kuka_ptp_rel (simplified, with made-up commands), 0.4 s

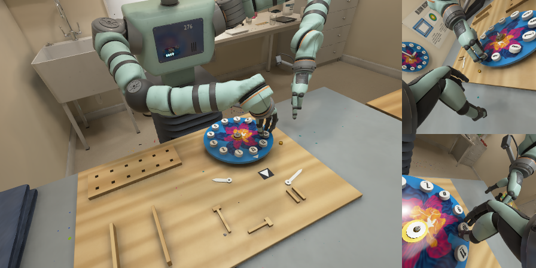R joints 80 14 -54 62 118 -87 -30, 501 110 60, 0 0 -100, -35 94 0, 20, tips 12 23 104, 18 55 105, 3 56 105. L joints 105 86 -113 121 80 -28 35, 481 236 85, 0 0 -100, -77 64 0, 48, tips 13 2 103, 12 -80 105, 5 -37 62. Torso joints 201. Base. Camera 915 -239 480, -74 25 -62, 40 91 -10

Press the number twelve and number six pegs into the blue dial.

R: PTP_REL {A1 0.81, A2 7.16, A3 -0.37, A4 10.41, A5 -5.11, A6 5.57, A7 16.14}
R: GRIP(31.4)
R: SET_thumb({thumb_x 1.0, thumb_y -4.4, thumb_z 0.0})
R: SET_index({index_x 0.0, index_y 4.9, index_z 0.1})
R: SET_middle({middle_x 0.0, middle_y 4.0, middle_z 0.1})
L: PTP_REL {A1 -0.11, A2 -3.90, A3 4.62, A4 7.64, A5 -9.50, A6 -7.01, A7 17.44}
L: GRIP(47.8)
